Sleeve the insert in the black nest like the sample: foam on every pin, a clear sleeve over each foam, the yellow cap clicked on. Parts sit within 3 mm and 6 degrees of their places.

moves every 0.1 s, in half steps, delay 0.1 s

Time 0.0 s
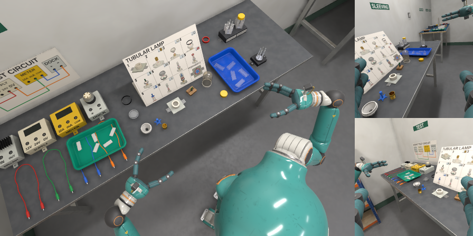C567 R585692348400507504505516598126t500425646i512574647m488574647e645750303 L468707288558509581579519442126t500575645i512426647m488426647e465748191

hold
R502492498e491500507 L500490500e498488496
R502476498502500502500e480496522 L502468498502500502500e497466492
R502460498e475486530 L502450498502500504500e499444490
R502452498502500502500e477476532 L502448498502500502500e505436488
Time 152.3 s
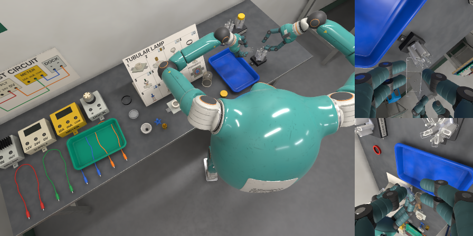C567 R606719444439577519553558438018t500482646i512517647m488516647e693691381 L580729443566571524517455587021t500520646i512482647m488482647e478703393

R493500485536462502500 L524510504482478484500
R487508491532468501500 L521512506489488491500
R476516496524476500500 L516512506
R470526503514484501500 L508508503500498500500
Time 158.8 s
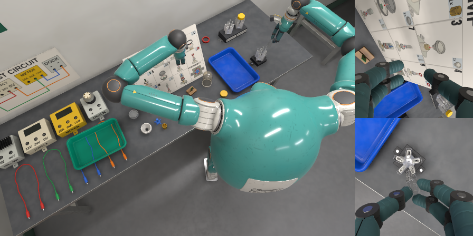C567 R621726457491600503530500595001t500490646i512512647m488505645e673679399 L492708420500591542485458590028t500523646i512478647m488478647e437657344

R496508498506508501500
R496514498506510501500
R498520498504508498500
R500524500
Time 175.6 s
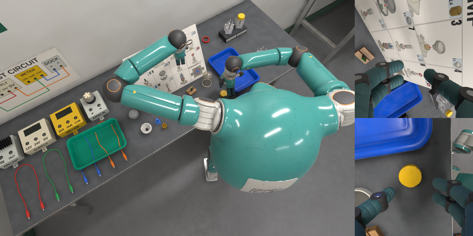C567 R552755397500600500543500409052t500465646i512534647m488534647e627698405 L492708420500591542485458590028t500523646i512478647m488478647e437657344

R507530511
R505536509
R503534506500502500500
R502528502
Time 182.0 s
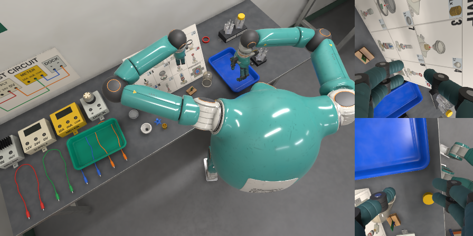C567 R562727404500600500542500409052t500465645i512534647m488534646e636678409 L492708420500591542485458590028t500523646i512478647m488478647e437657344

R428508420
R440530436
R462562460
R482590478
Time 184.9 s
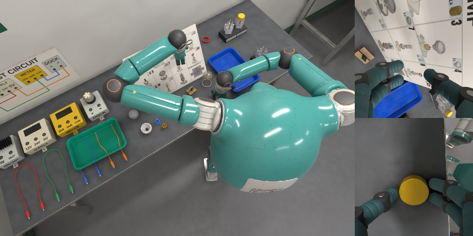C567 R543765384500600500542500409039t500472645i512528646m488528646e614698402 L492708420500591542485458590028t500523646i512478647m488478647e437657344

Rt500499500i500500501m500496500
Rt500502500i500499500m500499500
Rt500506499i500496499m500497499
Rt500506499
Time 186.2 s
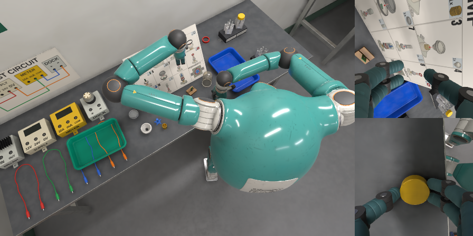C567 R543764384500600500542500409036t500473645i512526646m488526647e615697403 L492708420500591542485458590028t500523646i512478647m488478647e437657344

R519438512i500496500m500496499
R538428524
R560430538
R576432548t500505499
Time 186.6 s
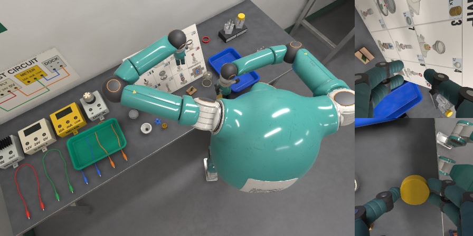C567 R547750387500600500542500409036t500473645i512526647m488526647e619690406 L492708420500591542485458590028t500523646i512478647m488478647e437657344

R583434555i500496499
R585436557
R584442561
R582450567
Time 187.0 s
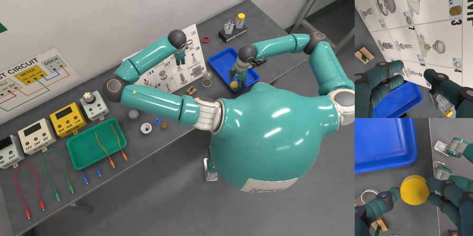C567 R565736398499600500542500409036t500473645i512526647m488526647e639681409 L492708420500591542485458590028t500523646i512478647m488478647e437657343

R577466576
R572482588
R567492595
R564498601
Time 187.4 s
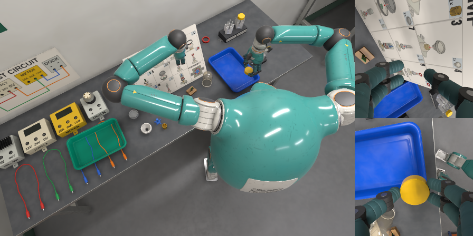C567 R581728412499600500542500409036t500473645i512526647m488526647e657676406 L492708420500591542485458590028t500523646i512478647m488478647e437657343

R566502603
R566502601
R564500601
R561502597
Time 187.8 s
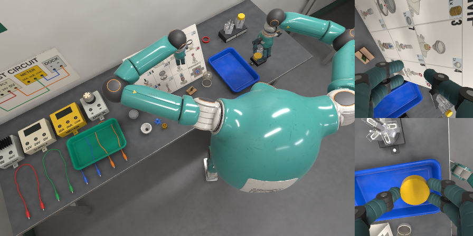C567 R598727437499600499542499409036t500473645i512526647m488526647e664675403 L492708420500591542485458590028t500523646i512478647m488478647e437657344

R550512579
R536520558
R521522532
R507518513
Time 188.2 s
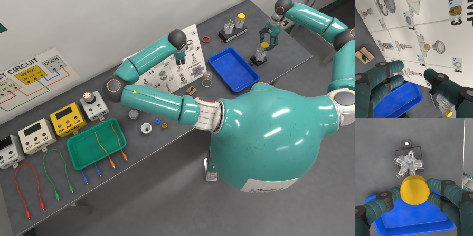C567 R609730454499600499542499409036t500473645i512526647m488526647e664675403 L492708420500591542485458590028t500523646i512478647m488478647e437657344

R500510504
hold
hold
hold
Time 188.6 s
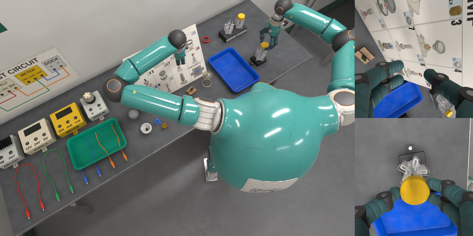C567 R610732456500600500542500409036t500473645i512526647m488526647e664676404 L492708420500591542485458590028t500523646i512478647m488478647e437657344

R504508502
R506514505
R507520507498500500500
R505520507
R504518504498500500500
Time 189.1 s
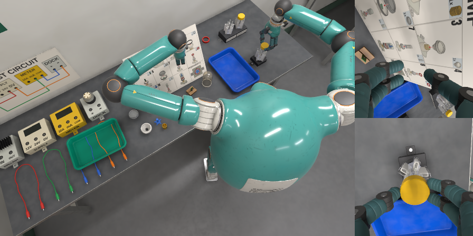C567 R611735457500600499542499409036t500473645i512526647m488526647e663677404 L492708420500591542485458590028t500523646i512478647m488478647e437657344

R502512500
hold
hold
hold
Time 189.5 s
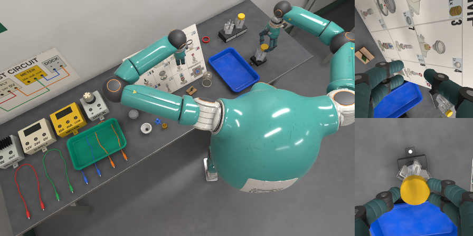C567 R612737457500600498542498409036t500473645i512526647m488526647e663679404 L492708420500591542485458590028t500523646i512478647m488478647e437657344

R498500502
hold
R498504500
R500506500
R500508500
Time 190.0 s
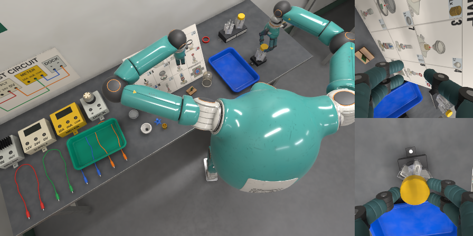C567 R612738457500600498542498409036t500473645i512526647m488526647e663679404 L492708420500591542485458590028t500523646i512478647m488478647e437657344

R500508500
R500510500
R500510500
R500508500
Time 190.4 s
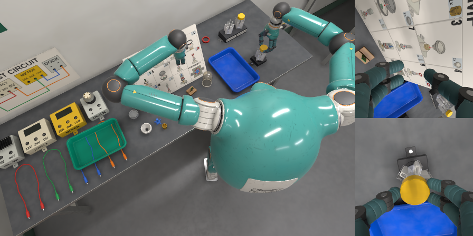C567 R612740457500600498542498409036t500473645i512526647m488526647e663680404 L492708420500591542485458590028t500523646i512478647m488478647e437657344

R500504500
R500504500
hold
R500502500
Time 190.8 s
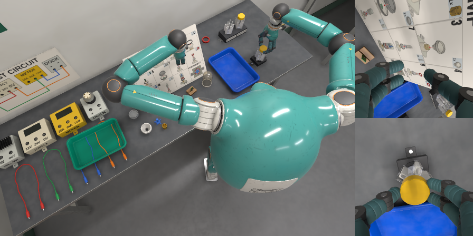C567 R612741457500600498542498409036t500473645i512526647m488526647e663681404 L492708420500591542485458590028t500523646i512478647m488478647e437657344

hold
hold
Rt500503499i500498499m500498499
Rt500499500i500499500m500499500
Rt500498500i500502500m500502500
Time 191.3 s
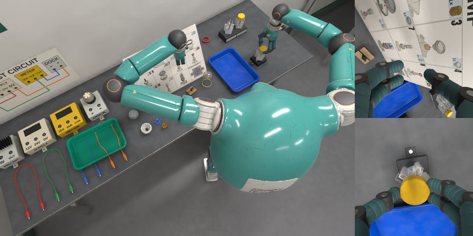C567 R612741457500600498542498409036t500473645i512526647m488526646e663681404 L492708420500591542485458590028t500523646i512478647m488478647e437657344

Rt500497500i500503500m500503500
Rt500497500i500504500m500505500
Rt500497500i500504500m500503500
hold
Ri500501500
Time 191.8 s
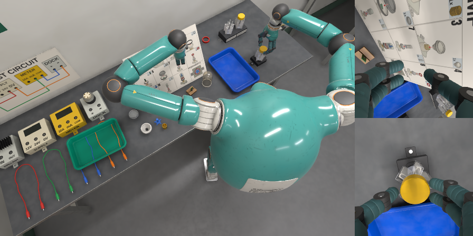C567 R612741457500600498542498409044t500469646i512530647m488530647e663681404 L492708420500591542485458590028t500523646i512478647m488478647e437657344

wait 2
R500496500
R500490500
R500486500t500505500i500495500m500495500
R500484502502500500500
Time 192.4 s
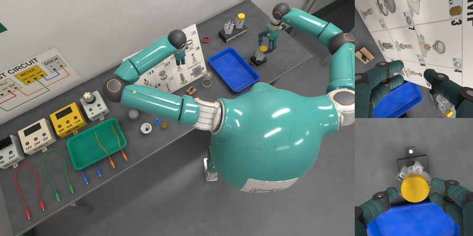C567 R612740457500600498542499409045t500468646i512531647m488530647e663680404 L492708420500591542485458590028t500523646i512478647m488478647e437657344

R500484504t500505500i500495500m500495500
R500490502502500500500t500505500i500495500m500495500
Rt500505500i500495500m500495500
R500500500t500505500i500495500m500495500
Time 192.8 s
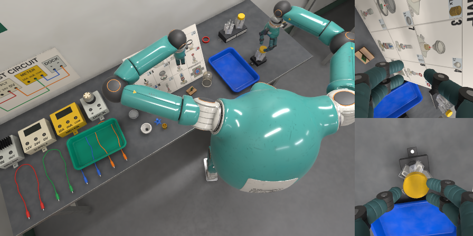C567 R612737458500600500542500409032t500475646i512525647m488524646e663679404 L492708420500591542485458590028t500523646i512478647m488478647e437657344

Rt500505500i500495500m500495500
Rt500505500i500495500m500495500
Rt500505500i500495500m500495500
Rt500505500i500495500m500495500
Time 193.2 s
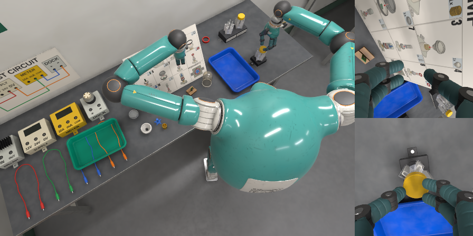C567 R612737458500600500542500409021t500481646i512519647m488518646e663679404 L492708420500591542485458590028t500523646i512478647m488478647e437657344

Rt500505500i500495500m500495500
Rt500505500i500495500m500495500
Rt500505500i500494500m500495500
Rt500505500i500494500m500495500
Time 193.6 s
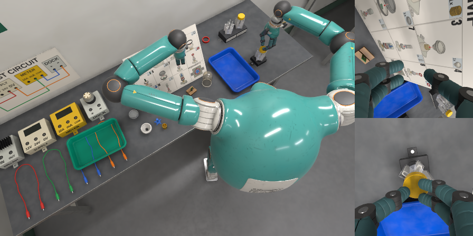C567 R612737458500600500542500409009t500487646i512513647m488513647e663679404 L492708420500591542485458590028t500523646i512478647m488478647e437657344

Rt500505500i500494500m500495500
R500504500t500505500i500494500m500495500
R500508500t500504500i500495500m500495500
R500508500t500502499i500497499m500498499
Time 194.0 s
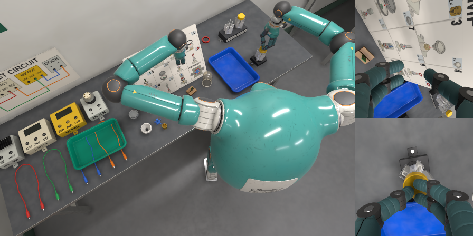C567 R612737458500600500542500409000t500492646i512508647m488508647e663679404 L492708420500591542485458590028t500523646i512478647m488478647e437657344

R500508500t500506498i500495498m500496498
R500508500m500496498
R500510500t500505498
R500512500
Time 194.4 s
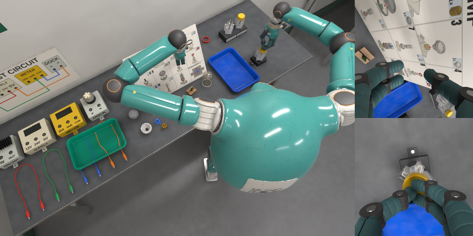C567 R612738458500600500542500409000t500495645i512504646m488505646e663679404 L492708420500591542485458590028t500523646i512478647m488478647e437657344

R500514498
R500516498
hold
hold
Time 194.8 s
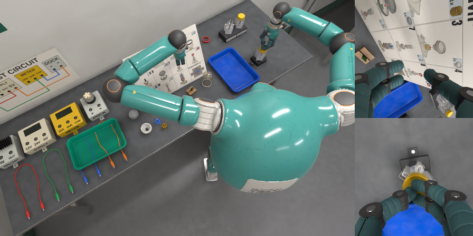C567 R611739458500600501542501409000t500495644i512504646m488505646e663679404 L492708419500591542485458590028t500523646i512478647m488478647e437657344

R500518498
R500520498
R502522498
R502522498
R502524498
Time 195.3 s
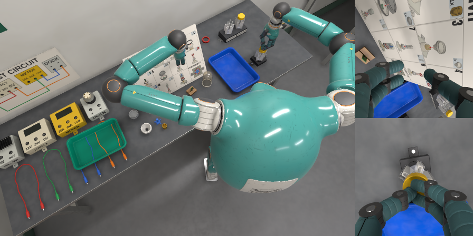C567 R611739458500600501542501409000t500495644i512504646m488504645e663680404 L492708419500591542485458590028t500523646i512478647m488478647e437657344

hold
R502524498
hold
hold
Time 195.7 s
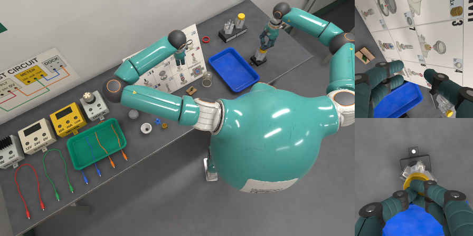C567 R611739458499600501542501409000t500496644i512503645m488504645e663680404 L492708419500591542485458590028t500523646i512478647m488478647e437657344

R502526498
hold
R502530498
hold
R502532498
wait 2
R502528498
R502520498
R502510498
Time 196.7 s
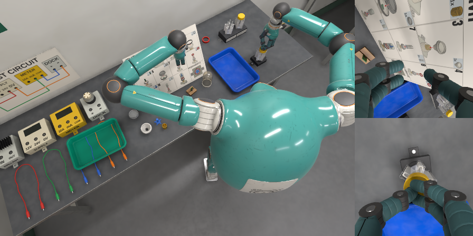C567 R611739458500600501542501409000t500496644i512503645m488504645e663680404 L492708419500591542485458590028t500523646i512478647m488478647e437657344

R500498498
R498488496500500498500
R494478495503500492500
R483478492508500481500t500497500i500503500m500503500
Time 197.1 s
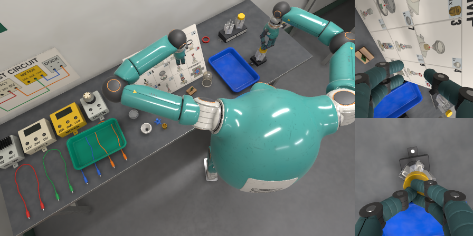C567 R611737458501600501542500409000t500496644i512504646m488504646e663679404 L492708420500591542485458590028t500523646i512478647m488478647e437657343

R469486487511500471500t500486501i500514501m500514501
R467494487511500469500t500479501i500518500m500519501
R475496489511500475500t500481501i500519501m500519501
R489500493505500486500i500513500
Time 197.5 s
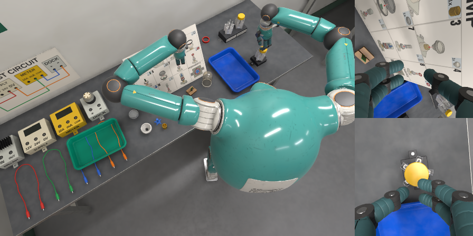C567 R606734456521597509542499409019t500481646i512516646m488517646e655675407 L492708420500591542485458590028t500523646i512478647m488478647e437657343

Rt500495500i500507500m500506500
hold
R500504500
hold
hold
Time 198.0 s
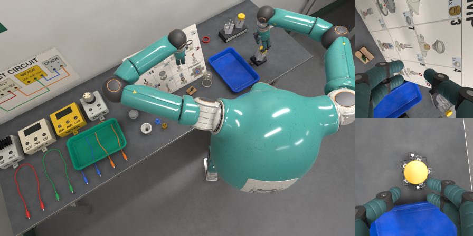C567 R605733455525596510542499409036t500473646i512526647m488526647e652674407 L492708420500591542485458590028t500523646i512478647m488478647e437657343

R500504500
R500506500
hold
hold
hold
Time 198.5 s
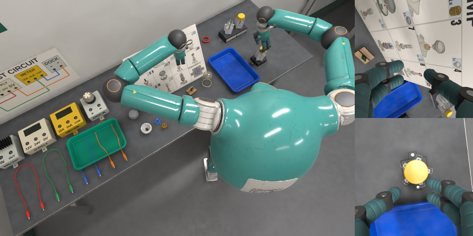C567 R605734455525596510542499409036t500473646i512526647m488526647e652674407 L492708420500591542485458590028t500523646i512478647m488478647e437657343

R502502496498488502500t500503500i500498500m500498500
R505502494498474502500t500506498i500496499m500496499
R509502493498460502500t500502500i500498500m500498500
R511500491498448504500t500499500i500500501
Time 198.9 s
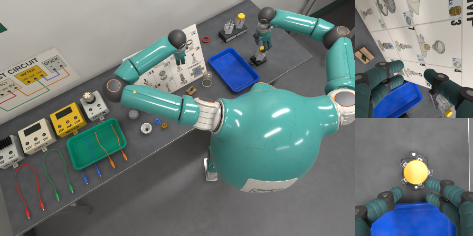C567 R605734454522597512553498416030t500477645i512524646m488524646e654674407 L492708420500591542485458590028t500523646i512478647m488478647e437657343

R511500489498444504500i500501501
R511502489500442502500i500501500m500501500
R511502489500442502500
R511500489500442500500
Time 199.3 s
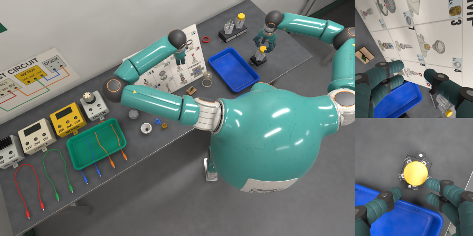C567 R608734452514597519584499446032t500475645i512524647m488524646e663673404 L492708420500591542485458590028t500523646i512478647m488478647e437657343

R511500489502444500500
R511502491504446500500
R509502493504456498500
R507500495502468498500
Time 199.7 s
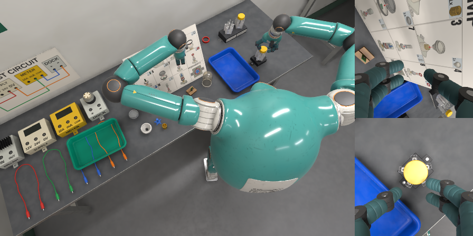C567 R610734450505597525599499485033t500475645i512525647m488525646e672673400 L492708420500591542485458590028t500523646i512478647m488478647e437657343

R504500496500484500500
R502500500500496500500
hold
R498502500500500500500
R500502498t500504500i500496500m500496500
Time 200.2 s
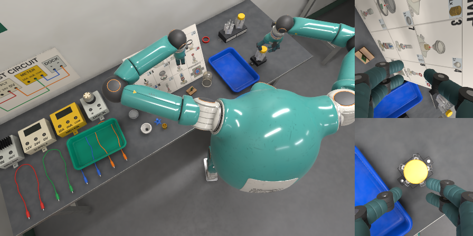C567 R611734450503596526600498496033t500475645i512525647m488525646e674672398 L492708420500591542485458590028t500523646i512478647m488478647e437657344

R506508497t500507500i500493500m500493500
R515514495t500503499i500497499m500498499
R521522492t500502500i500497500m500498500
R523526490t500504500i500495500m500496500
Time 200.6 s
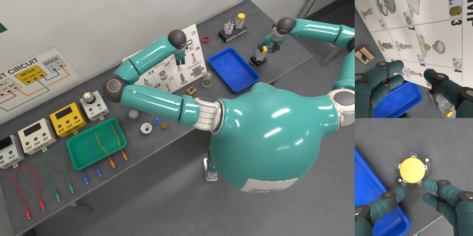C567 R613736449503596527600499496024t500479645i512520646m488520646e676673398 L492708420500591542485458590028t500523646i512478647m488478647e437657344

R515528493t500503501i500496501m500496501
R506528497t500504500i500495500m500496500
R502528498t500501500i500499500m500499500
R500526500t500505499i500496499m500497499
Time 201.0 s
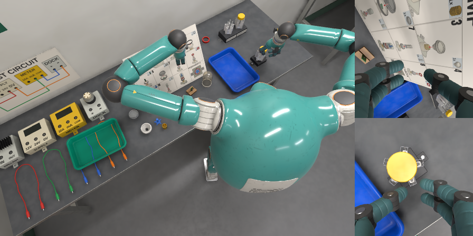C567 R616742448503596526600498496016t500483645i512516647m488517647e678676396 L492708420500591542485458590028t500523646i512478647m488478647e437657344

R498524500t500501500i500499500m500499500
R498518500t500504499i500496499m500497499
R500510500t500499500i500501500m500499500
Ri500501500
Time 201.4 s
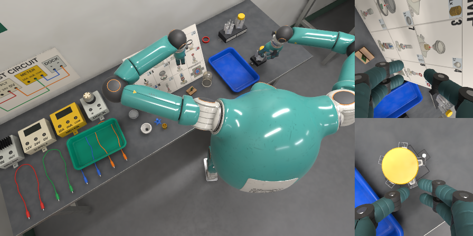C567 R615747448503596526600498496011t500486645i512513646m488515646e678679396 L492708420500591542485458590028t500523646i512478647m488478647e437657344

Rm500500501
Rt500499501
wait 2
R502498500
R502496502
hold
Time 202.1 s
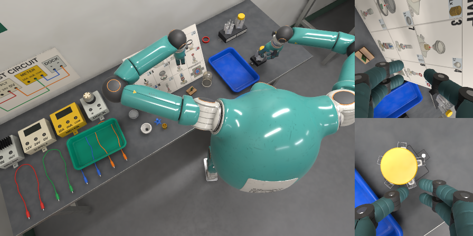C567 R616747448503596526600498496014t500484646i512515646m488515647e678679396 L492708420500591542485458590028t500523646i512478647m488478647e437657344

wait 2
R502500500
R504500502
R506500503
R504500502
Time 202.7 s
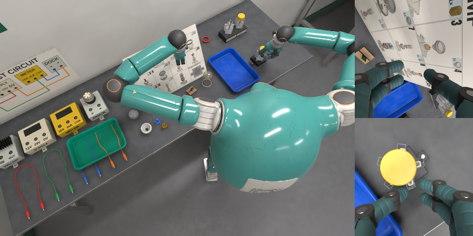C567 R616747448503596526600498496014t500484646i512515646m488515647e678678396 L492708420500591542485458590028t500523646i512478647m488478647e437657344

R502500502
hold
hold
R498500498t500496500i500504501m500504500
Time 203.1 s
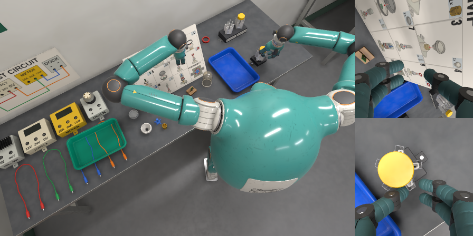C567 R617746449503596526600498496014t500484646i512515646m488515647e679678396 L492708420500591542485458590028t500523646i512478647m488478647e437657344

R498494498t500490500i500510501m500510500
R498486498i500509500
R500478498
R500470500
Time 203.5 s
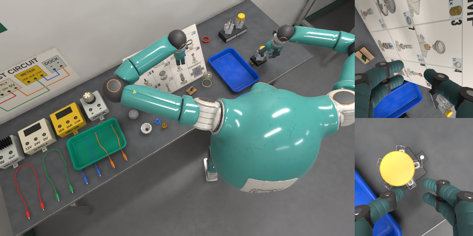C567 R616745448503596526600498496028t500477646i512522647m488522647e679678396 L492708420500591542485458590028t500523646i512478647m488478647e437657344

R494466503
R485464505i500501500
R475466508
R469470509
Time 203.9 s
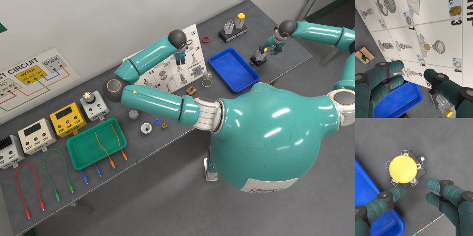C567 R615738449503596526600499496033t500474646i512524647m488525647e678674396 L492708420500591542485458590028t500523646i512478647m488478647e437657344

R479482506
hold
hold
hold
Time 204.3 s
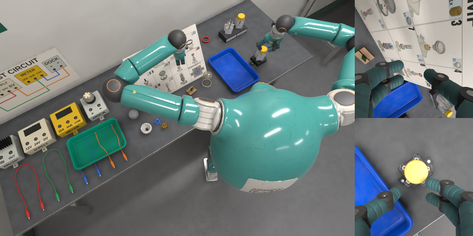C567 R610734450503596526600499496033t500474646i512524647m488525647e674673399 L492708420500591542485458590028t500523646i512478647m488478647e437657344

R504500500498488500500
R506500503498476500500
R510500505496462500500
R512502505494452499500
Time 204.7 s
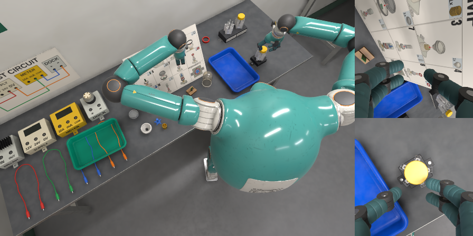C567 R611734450499597525600498508033t500474646i512524647m488525647e676672398 L492708420500591542485458590028t500523646i512478647m488478647e437657344

R513500507496446500500
R513500507498444500500
R513500507498444500500
R514500505500444502500
